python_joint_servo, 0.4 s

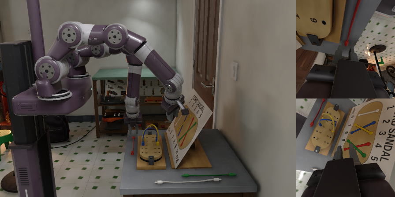R joints 4 36 44 57 -133 -52 15, 540 -91 1027, 5 57 -82, 76 51 40, 24. L joints -23 73 -3 117 98 -21 -161, 350 155 855, -1 40 -92, -100 -5 -1, 24. Torso joints 841. Base. Camera 428 -1221 1433, 0 96 -27, 100 -1 -1
right.servo_j([0.062, 0.633, 0.762, 0.997, -2.329, -0.910, 0.254])
right.gripper.move(0.024)
left.servo_j([-0.395, 1.266, -0.047, 2.042, 1.704, -0.373, -2.806])
left.gripper.move(0.024)
torso.move(0.841)
base.move(0.000, 0.000, 0.000)

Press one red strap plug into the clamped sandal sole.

right.servo_j([0.062, 0.635, 0.761, 0.995, -2.330, -0.911, 0.254])
left.servo_j([-0.411, 1.296, -0.052, 2.019, 1.734, -0.399, -2.849])
